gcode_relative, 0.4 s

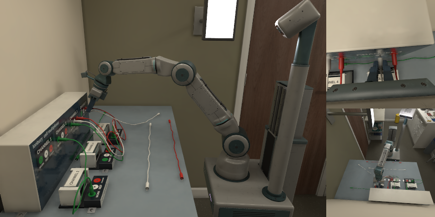R 749 -95 165, 46 3 -89, 9 -100 1, 11. Base. Camera 344 945 530, 4 -95 -32, -100 -5 2

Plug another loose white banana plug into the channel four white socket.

G91 G1 X9.7 Y0.9 Z0.2 A0.0 B0.0 C0.0 S0.0
